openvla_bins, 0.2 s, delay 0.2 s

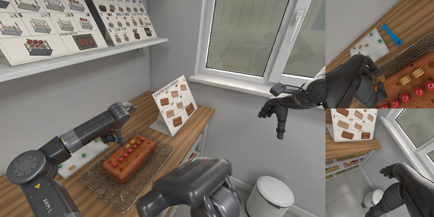R 374 55 543, 0 85 52, 5 -52 85, 96, tips 15 -12 123, 21 106 124, 4 106 125, -13 107 122, -28 104 102. L -226 173 764, 13 89 45, 84 14 -53, 6, tips 17 -32 106, 18 -61 107, 7 -45 62, -10 -43 55, -22 -42 51. Base. Camera 679, 0 -86 -52

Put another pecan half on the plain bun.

128 128 128 128 128 128 255 128 128 128 128 128 128 128 128 128 128 128 128 128 128 128 129 134 132 128 128 128 0 128 128 128 128 128 128 128 128 128 128 128 128 128 128 128 128 128 128
